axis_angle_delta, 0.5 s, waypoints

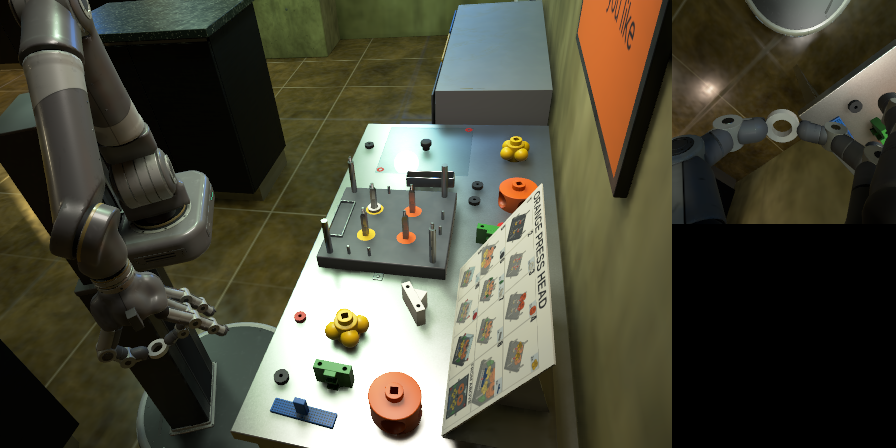R 102 -393 193, 0 0 -100, 93 37 0, 28, tips 0 -29 158, 30 105 171, 0 23 160, -30 109 169. Base. Camera 428 -973 863, 3 78 -63, 98 -15 -14

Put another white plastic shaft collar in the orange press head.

position: 0.1 0.0 0.0; rotation: -0.47 0.88 0.07 0.1; gripper: 1.4; thumb: 0.0 0.2 -0.1; index: 0.0 0.0 0.0; middle: 0.0 -0.5 -0.2; ring: 0.0 0.0 0.0
base: 0.0 0.0 14.6
